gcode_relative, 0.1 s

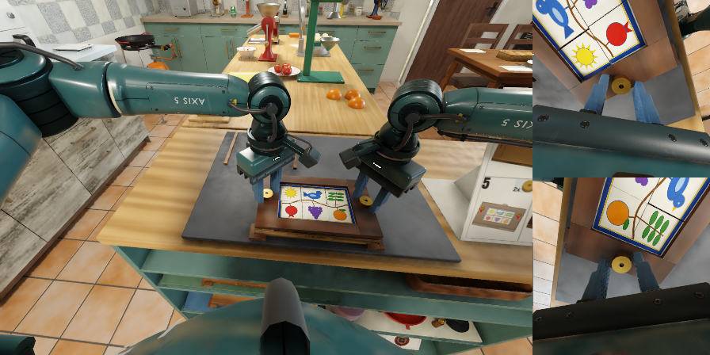R 416 -191 63, 1 0 -100, 83 56 1, 36. L 425 22 65, 0 0 -100, -71 70 0, 36. Base. Camera 112 5 404, 72 4 -69, 6 -100 0

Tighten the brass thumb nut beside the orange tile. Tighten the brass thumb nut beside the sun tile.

T1 G91 G1 X-2.7 Y-2.2 Z10.3
T2 G91 G1 X-2.1 Y2.8 Z9.2
